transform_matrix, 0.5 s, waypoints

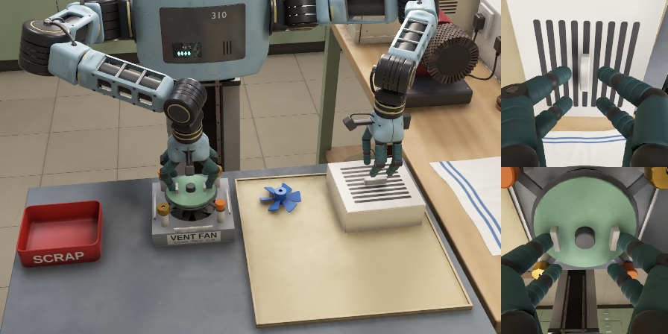R 427 -58 101, -20 1 -98, -2 -100 0, 60, tips 19 -38 131, 19 39 131, -19 34 131, -19 -33 131. L 454 343 118, 0 -2 -100, -100 -3 0, 25, tips 19 20 130, 19 -21 131, -19 -21 131, -19 21 131. Base. Camera 1542 -82 977, -79 11 -61, 13 99 0
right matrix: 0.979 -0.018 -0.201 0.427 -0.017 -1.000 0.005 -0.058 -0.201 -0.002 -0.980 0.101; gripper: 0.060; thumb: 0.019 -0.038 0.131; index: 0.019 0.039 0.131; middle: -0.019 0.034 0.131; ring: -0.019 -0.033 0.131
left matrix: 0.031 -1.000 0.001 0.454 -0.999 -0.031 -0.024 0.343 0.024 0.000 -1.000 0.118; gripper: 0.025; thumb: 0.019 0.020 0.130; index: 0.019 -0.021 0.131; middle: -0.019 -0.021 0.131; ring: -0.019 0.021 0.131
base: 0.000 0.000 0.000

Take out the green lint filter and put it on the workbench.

right matrix: 0.979 -0.018 -0.202 0.427 -0.018 -1.000 0.004 -0.058 -0.202 0.000 -0.979 0.129; gripper: 0.044; thumb: 0.019 -0.032 0.131; index: 0.019 0.031 0.131; middle: -0.019 0.031 0.131; ring: -0.019 -0.030 0.131
left matrix: 0.031 -1.000 0.001 0.454 -0.999 -0.031 -0.024 0.343 0.024 0.000 -1.000 0.117; thumb: 0.019 0.021 0.131; ring: -0.019 0.022 0.130
